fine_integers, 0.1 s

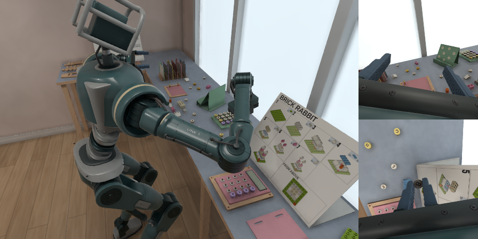R 458 -293 168, 24 7 -97, 96 -16 22, 18. L 375 441 254, 91 -42 -7, -41 -83 -37, 110. Base. Camera -182 -839 715, 43 72 -55, 85 -53 -3
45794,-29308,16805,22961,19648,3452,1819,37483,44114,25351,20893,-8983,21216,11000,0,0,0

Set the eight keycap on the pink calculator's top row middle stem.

42253,-33573,14375,22112,22441,3147,1291,37478,44108,25364,20900,-8983,21218,11000,-1,-2,0
